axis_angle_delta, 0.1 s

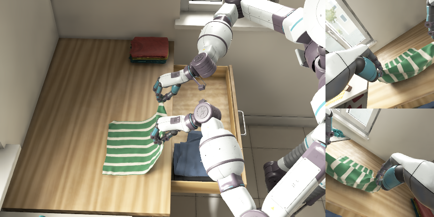R 662 -190 319, 27 0 -96, 96 -3 27, 0, tips 24 52 151, 32 70 155, 6 65 152. L 669 44 317, 27 0 -96, -96 2 -27, 0, tips 22 -53 151, 28 -70 154, 6 -65 152. Base. Camera 682 1061 1618, -1 -67 -74, -100 1 1

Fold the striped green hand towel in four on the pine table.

right position: 0.9 0.3 -1.0; rotation: 0.10 -0.99 0.00 1.1; thumb: 0.2 2.6 -1.2; index: -0.2 -2.1 -0.9; middle: 0.1 -0.5 -0.3
left position: 0.9 0.3 -1.1; rotation: 0.10 -0.99 -0.04 0.8; thumb: 0.3 -2.6 -1.2; index: 0.0 2.0 -0.8; middle: 0.1 0.5 -0.2
base: 0.0 0.0 0.0
